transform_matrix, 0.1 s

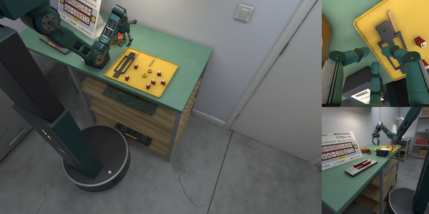R 510 -45 995, -7 -6 -100, -85 -52 9, 29, tips 0 -22 152, 20 11 153, -20 12 153. Base. Camera -354 -683 1836, 52 21 -82, 44 -90 5
matrix: 0.526 -0.848 -0.067 0.510 -0.851 -0.522 -0.061 -0.045 0.016 0.089 -0.996 0.995; gripper: 0.029; thumb: 0.000 -0.022 0.152; index: 0.020 0.011 0.153; middle: -0.020 0.012 0.153
base: 0.000 0.000 0.000

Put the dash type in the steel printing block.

matrix: 0.421 -0.905 -0.057 0.507 -0.906 -0.415 -0.086 -0.110 0.054 0.088 -0.995 0.998; thumb: 0.000 -0.023 0.152
